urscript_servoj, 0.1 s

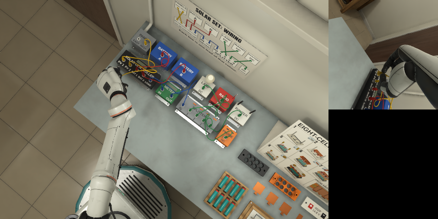R joints -38 14 107 52 28 -126, 542 471 135, 52 13 -85, -17 98 5, 0, tips 25 53 154, 26 77 156, 10 65 88, -14 61 79, -31 59 72. Torso joints 431. Base. Camera 441 90 1404, 12 11 -99, 72 -70 1
servoj([-0.6687, 0.2390, 1.8610, 0.9025, 0.4937, -2.2036])
rq_move(255)
set_thumb([0.025, 0.053, 0.154])
set_index([0.026, 0.077, 0.156])
set_middle([0.010, 0.065, 0.088])
set_ring([-0.014, 0.061, 0.079])
set_little([-0.031, 0.059, 0.072])
set_torso([0.431])
set_base([0.000, 0.000, 0.0000])

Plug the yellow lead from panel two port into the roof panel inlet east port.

servoj([-0.7345, 0.2788, 1.8222, 1.0819, 0.2587, -2.2726])
set_thumb([0.026, 0.064, 0.149])
set_index([0.028, 0.067, 0.151])
set_ring([-0.014, 0.062, 0.079])
set_little([-0.030, 0.059, 0.072])
set_base([0.000, 0.000, 0.0001])
